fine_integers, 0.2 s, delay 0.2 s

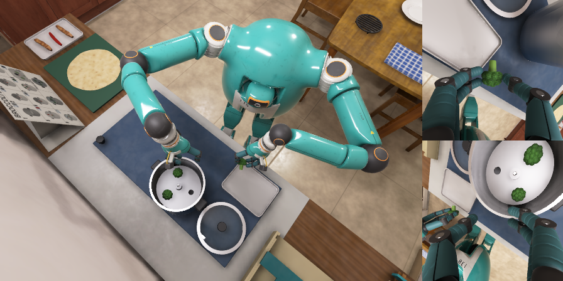R 499 -169 247, -2 30 -95, 22 -93 -30, 53, tips 0 -35 146, 12 35 147, -12 35 147. L 403 28 146, 22 -31 -93, 31 -88 37, 34, tips 0 25 145, 12 -25 146, -12 -26 146. Base. Camera 731 -32 1028, -39 -10 -92, -33 94 4
49907,-16924,24658,-28177,-3170,-175,5296,0,-3546,14585,1151,3453,14689,-1152,3468,14650,40288,2766,14606,27338,4995,2250,3390,0,2544,14515,1151,-2510,14636,-1151,-2604,14644,0,0,0

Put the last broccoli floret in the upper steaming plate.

45247,-12371,26068,-25573,-12,-326,5308,0,-3571,14588,1151,3459,14695,-1151,3537,14654,42494,-2254,18381,24073,12915,-1644,1920,0,1715,14251,1151,-1819,14467,-1151,-1885,14481,10,11,1
